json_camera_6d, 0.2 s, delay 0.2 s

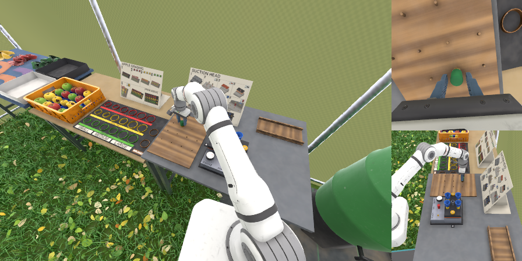R -90 -56 945, 0 64 77, -83 -43 36, 40. Base. Camera 737, 0 -64 -77
{"arm": {"position": [-0.090, -0.056, 0.945], "rotation": [-0.560, 0.635, -0.533, -0.829, -0.429, 0.359], "gripper": 0.040}, "base": [0.000, 0.000, 0.000]}

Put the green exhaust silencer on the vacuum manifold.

{"arm": {"position": [-0.090, -0.056, 0.946], "rotation": [-0.560, 0.635, -0.532, -0.829, -0.430, 0.359], "gripper": 0.000}, "base": [0.000, 0.000, 0.000]}
